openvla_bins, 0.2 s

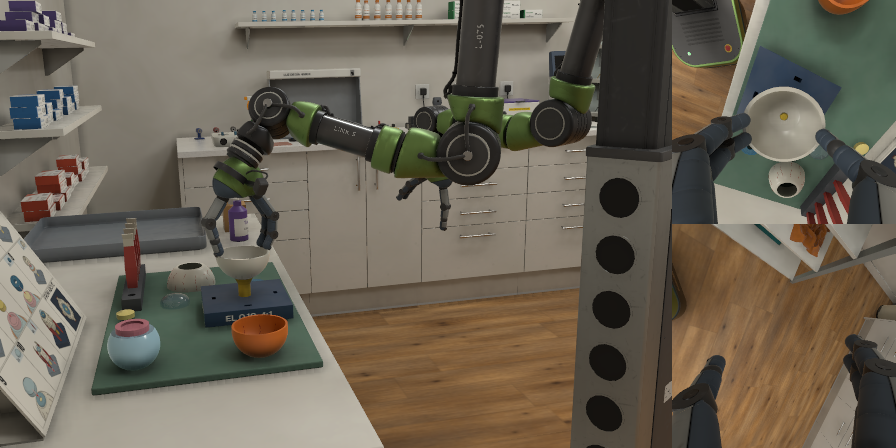R 227 -38 1808, -28 82 50, -65 -54 53, 126, tips 0 -75 146, 12 74 147, -12 74 147. L -166 35 1219, 2 97 24, -84 14 -52, 70, tips 0 44 145, 12 -44 146, -12 -43 146. Base. Camera 448, -2 -97 -23

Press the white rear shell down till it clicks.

128 128 128 128 128 128 255 128 128 128 128 128 128 128 128 128 128 131 129 128 128 128 139 128 128 128 128 128 128 128 128 128 128 128 128
